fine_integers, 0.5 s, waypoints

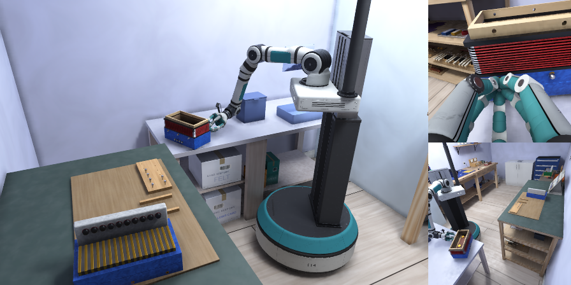R 620 -107 733, 55 81 -21, 32 -43 -85, 4, tips 0 -10 147, 9 -3 146, 5 9 147, -6 8 148, -10 -3 148. Base. Camera 378 1653 1510, 11 -89 -44, -99 -11 -1
61975,-10716,73314,-18529,644,-7999,410,0,-975,14667,922,-301,14621,515,853,14679,-644,822,14765,-1007,-254,14755,0,0,0

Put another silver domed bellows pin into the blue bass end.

62187,-10283,73256,-18558,601,-7923,0,-100,-464,14397,309,-93,14319,94,147,14249,-141,414,14466,-379,-48,14425,2,-4,-5
